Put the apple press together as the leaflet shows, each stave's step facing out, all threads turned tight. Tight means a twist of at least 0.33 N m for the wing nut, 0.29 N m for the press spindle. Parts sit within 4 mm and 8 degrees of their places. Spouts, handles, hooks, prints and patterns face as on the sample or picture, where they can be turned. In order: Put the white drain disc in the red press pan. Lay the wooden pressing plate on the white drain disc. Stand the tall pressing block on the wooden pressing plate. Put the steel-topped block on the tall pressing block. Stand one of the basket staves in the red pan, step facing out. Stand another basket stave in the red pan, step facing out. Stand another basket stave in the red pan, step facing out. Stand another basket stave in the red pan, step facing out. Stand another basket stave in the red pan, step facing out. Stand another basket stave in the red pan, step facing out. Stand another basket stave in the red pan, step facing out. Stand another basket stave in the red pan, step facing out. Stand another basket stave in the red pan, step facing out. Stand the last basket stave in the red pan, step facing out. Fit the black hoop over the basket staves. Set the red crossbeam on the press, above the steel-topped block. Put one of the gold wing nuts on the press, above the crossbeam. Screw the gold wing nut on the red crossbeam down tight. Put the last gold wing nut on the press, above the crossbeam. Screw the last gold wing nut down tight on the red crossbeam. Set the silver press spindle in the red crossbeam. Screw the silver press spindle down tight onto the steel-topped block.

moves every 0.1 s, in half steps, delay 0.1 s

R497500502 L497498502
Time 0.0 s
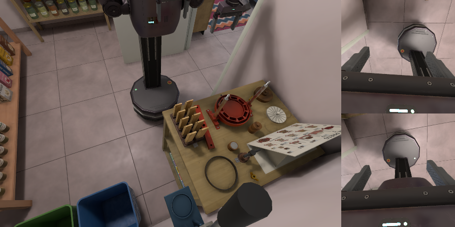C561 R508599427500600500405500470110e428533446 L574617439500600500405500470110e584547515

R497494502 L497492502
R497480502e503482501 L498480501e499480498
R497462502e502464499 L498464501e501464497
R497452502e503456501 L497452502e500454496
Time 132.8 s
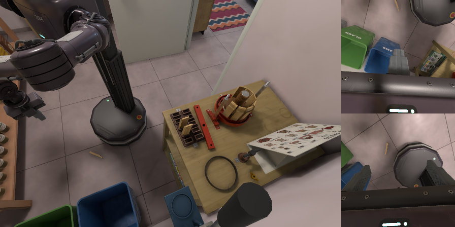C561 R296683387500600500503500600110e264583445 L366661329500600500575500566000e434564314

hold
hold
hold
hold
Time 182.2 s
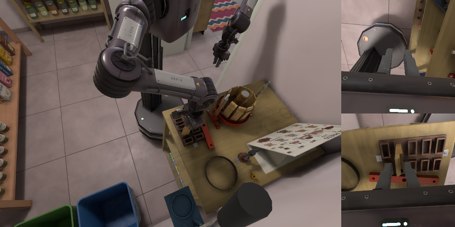C561 R533672329499600500463499593025e472565313 L586678442500600500537500407022e618572498

R498522501e502518499
R498508501e502508499
Re502504499
hold
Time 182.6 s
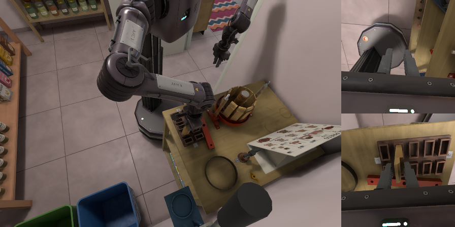C561 R533678330500600500463500593015e473568313 L586678442500600500537500407022e618572498

hold
hold
hold
R498478501
R498458501
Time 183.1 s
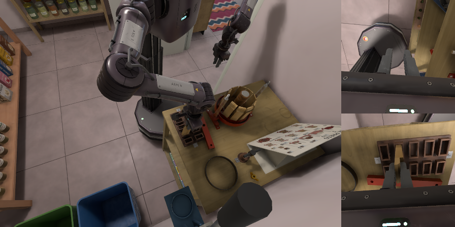C561 R533678329500600500463500593008e473569313 L586678442500600500537500407022e618572498

R500448504500496500500
R506446513500488500500
R526446533500474500500
R549452557498460501500
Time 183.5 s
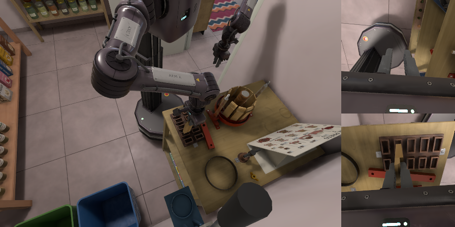C561 R535666331500600500456500590008e470565313 L586678442500600500537500407022e618572498

R566458572498450501500e592472502
R575464582501446502500e610472512
R579470585500446500500e610478519
R579478585500446500500e612486530
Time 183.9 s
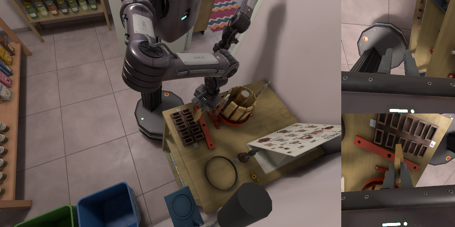C561 R550658347499600500426500567008e488560314 L586678442500600500537500407022e618572498

R580482584502444499500e609488539
R586488578502444499500e605490548
R595494562502446499500e602496558
R600502545500446500500e592498562
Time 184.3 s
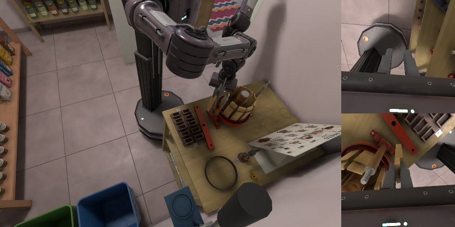C561 R569655364499600500405499530008e513557322 L586678442500600500537500407022e618572498

R593514523499450498500e576502558
R577526505501460497500
R544532498501474497500
R514530496499488498500
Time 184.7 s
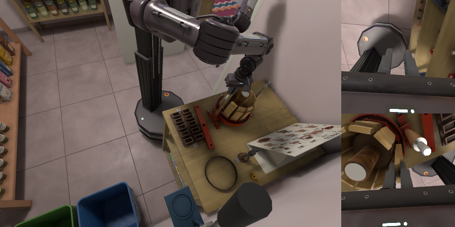C561 R589659369499600500400499497008e529557334 L586678442500600500537500407022e618572498

R498518497500496500500
R496506500
hold
R497498499
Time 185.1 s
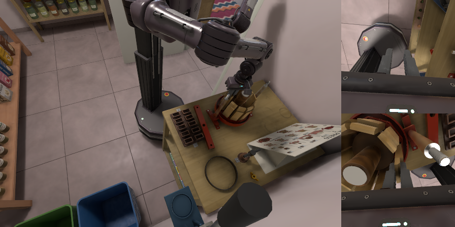C561 R589663369499600500400499493008e532560336 L586678442500600500537500407022e618572498

hold
hold
R496498498
R495498496
hold
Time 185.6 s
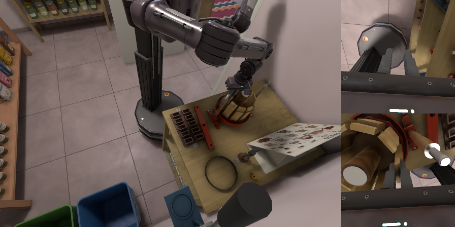C561 R589663368499600500400499493008e532560336 L586678442500600500537500407022e618572498

hold
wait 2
R497504502
R497508502501500497500
R498510501
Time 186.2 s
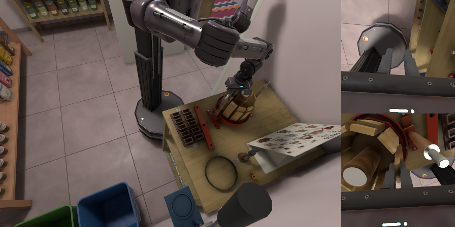C561 R589663368499600500400499493008e532560336 L586678442500600500537500407022e618572498

R497510499
R497510499
R497512502
R498512504
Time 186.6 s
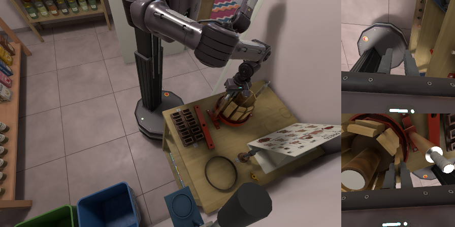C561 R589665368500600500400500493008e532561336 L586678442500600500537500407022e618572498

R497510502
R497508502
R497508502
R497510502
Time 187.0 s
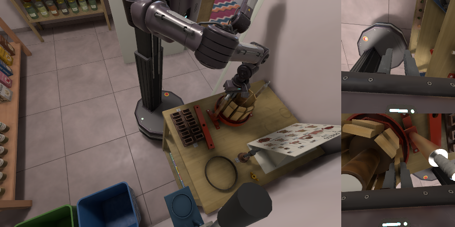C561 R589668368500600499400500493008e532563336 L586678442500600500537500407022e618572498

R498510504
hold
hold
R497498499500500500500
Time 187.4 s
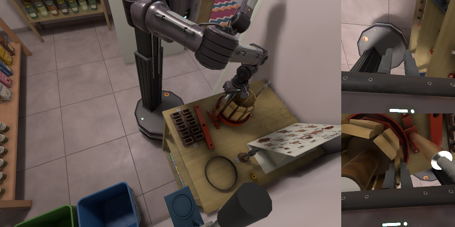C561 R589670368500600499400500493008e533564337 L586678442500600500537500407022e618572498

hold
hold
hold
hold
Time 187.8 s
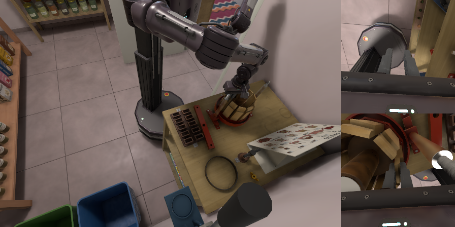C561 R589670368500600499400500493008e533563337 L586678442500600500537500407022e618572498

R497498499500500500514
hold
hold
hold
hold
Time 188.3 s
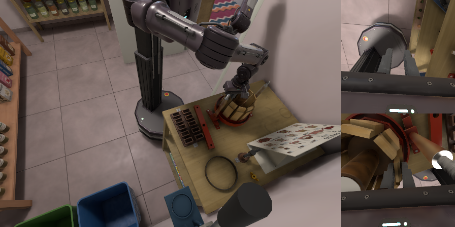C561 R589670368500600499400500493021e533563337 L586678442500600500537500407022e618572498

hold
R497490499502500499500
R497472502
R496458498502500499500
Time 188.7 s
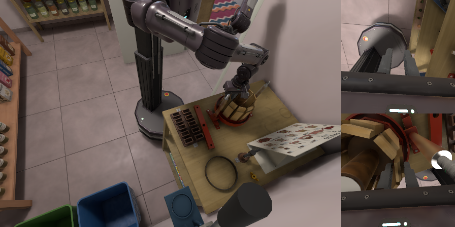C561 R589669368500600499400500493022e533563337 L586678442500600500537500407022e618572498

R497456488
R498464463500502500500
R496476431501506502500
R495494408503520501500
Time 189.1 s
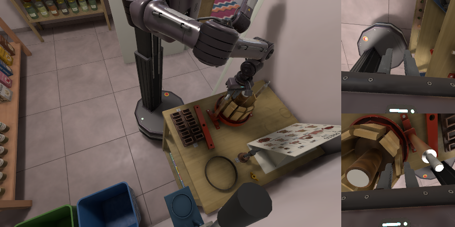C561 R589660365500600500400500494022e529558334 L586678442500600500537500407022e618572498

R494514395502538499500
R489534395500550500500
R485554407500554500500
R481566415500556500500
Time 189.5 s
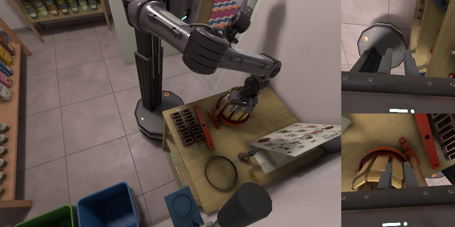C561 R588663343500600501402500519022e523561328 L586678442500600500537500407022e618572498

R473568415500556500500
R466566415500554500500
R461562414500554500500
R461560414500554500500
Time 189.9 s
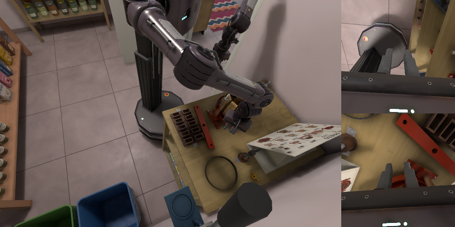C561 R583678324500600501419499558022e518571325 L586678442500600500537500407022e618572498

R459560415500556500500
R460558421500552500500
R465554432497546499500
R474548453497536499500
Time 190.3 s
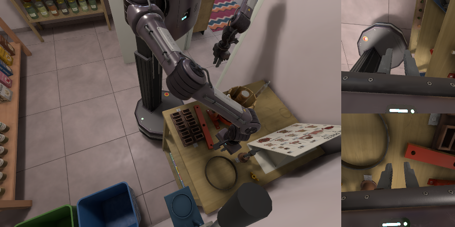C561 R575692305500600502449498586022e515582324 L586678442500600500537500407022e618572498

R486538478500520500500
R494526494500508500500
R498510501
hold
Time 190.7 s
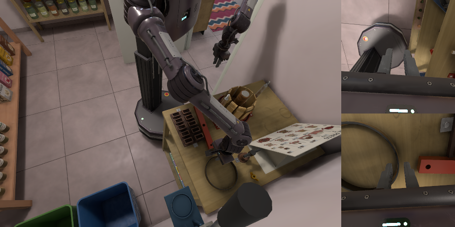C561 R571701298500600502466498594022e516589327 L586678442500600500537500407022e618572498

hold
hold
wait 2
R498498504
R499498506
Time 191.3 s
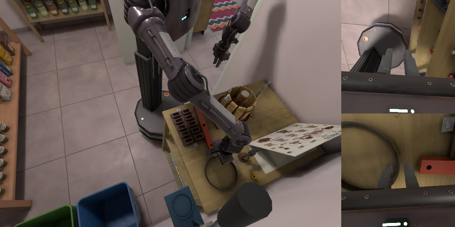C561 R572701298500600501466499594022e516589327 L586678442500600500537500407022e618572498

hold
hold
hold
R494512502497502499500
R493526500
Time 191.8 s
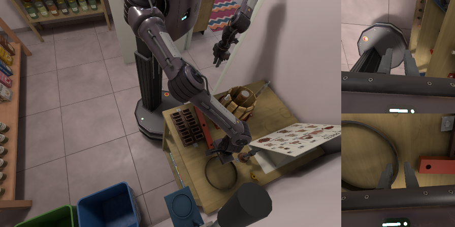C561 R572701298500600501466499594022e516589327 L586678442500600500537500407022e618572498

R494530502
R498522501
R496512500
hold
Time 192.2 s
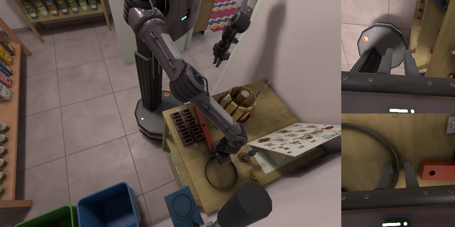C561 R571707298500600500467500594022e518594330 L586678442500600500537500407022e618572498

hold
R497498502500500500478
hold
hold
hold
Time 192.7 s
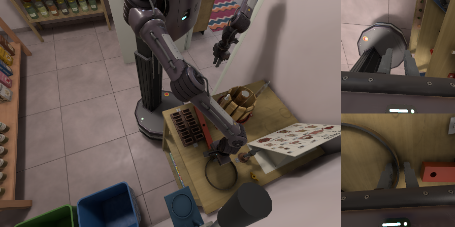C561 R571708298500600500467500594022e519594330 L586678442500600500537500407022e618572498

hold
hold
hold
hold
R497476502
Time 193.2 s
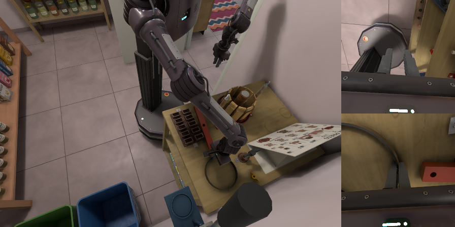C561 R571708298500600500466500594002e519594330 L586678442500600500537500407022e618572498

R497450502
R497420502
R496400505
R500386507
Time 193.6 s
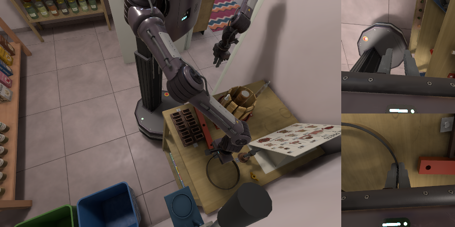C561 R571698298500600500467500594002e514587325 L586678442500600500537500407022e618572498

R501384513500498500500
R503384519
R507390529
R512410545500498500500
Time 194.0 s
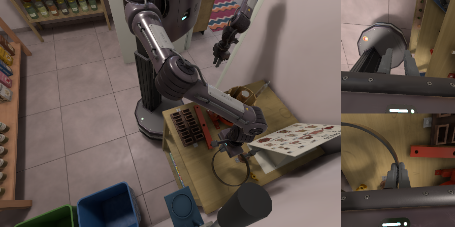C561 R572674301500600500466500594002e506572318 L586678442500600500537500407022e618572498

R518432560
R525450579498498501500e521462510
R533460595e538466518
R539466604500498500500e544466524
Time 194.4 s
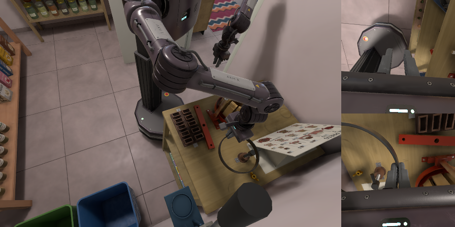C561 R576658313500600500465500594002e506563318 L586678442500600500537500407022e618572498

R542470606e554468532
R541474604499498498500e555484533
R541474604499496498500e556484538
R540478605e562478548
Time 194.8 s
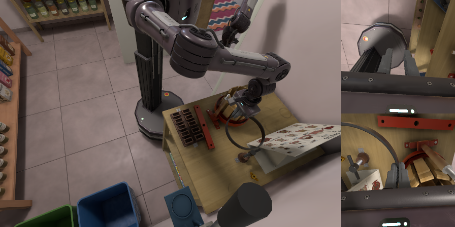C561 R585651336500600500464500593002e516557324 L586678442500600500537500407022e618572498

R540480605e563484552
R535484606500498500500e559490555
R532490608e555486559
R526502610499498498500e555498562
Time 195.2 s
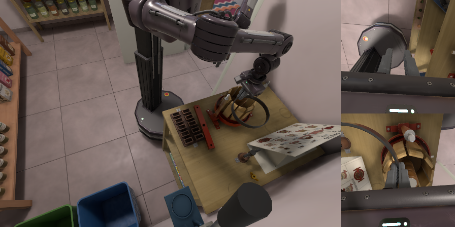C561 R594648359500600500462500593002e529553335 L586678442500600500537500407022e618572498

R516516606499498498500e549514557
R506532594e542526549
R501542571
R498540542
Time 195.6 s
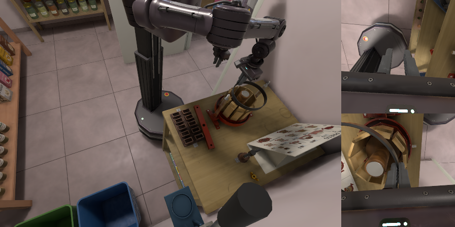C561 R599651383500600499461500592002e539555347 L586678442500600500537500407022e618572498

R497532514499498498500
R497518502
hold
hold
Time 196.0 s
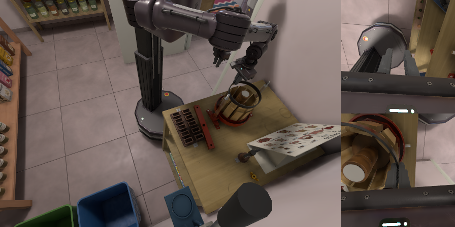C561 R599659388500600500460500592002e542560351 L586678442500600500537500407022e618572498

hold
hold
R496498498
R495498496
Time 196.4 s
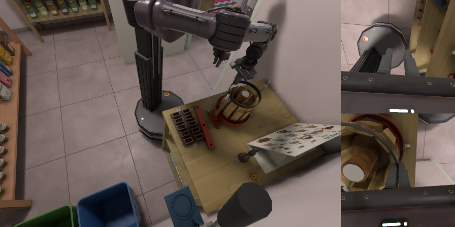C561 R599659388500600499460501592002e542560351 L586678442500600500537500407022e618572498

hold
hold
R497498499
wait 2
R497502499501500502500
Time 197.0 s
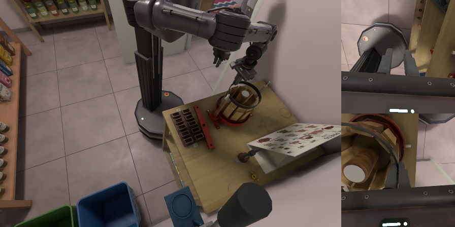C561 R599659388500600499460501592002e542560350 L586678442500600500537500407022e618572498

R498506497504500502500
R498508497504500502500
R498508497504502502500
R497508499504500502500
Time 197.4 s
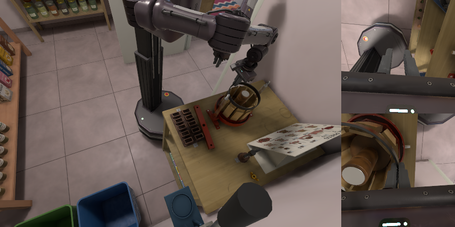C561 R599661387498600502461497592002e542561350 L586678442500600500537500407022e618572498

R497506499509500503500
R497504499515500505500
R498502497509500503500
hold
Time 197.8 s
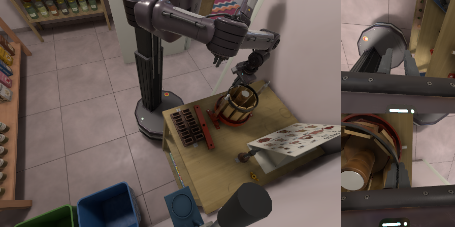C561 R599663387495599511461488591002e542563349 L586678442500600500537500407022e618572498

hold
hold
hold
R497498499502500499514
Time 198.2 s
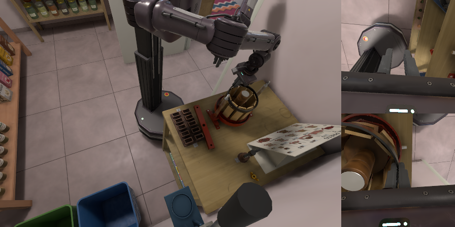C561 R599663387494599511461488591002e542564349 L586678442500600500537500407022e618572498

hold
R496498500500500500500
R496498500
hold
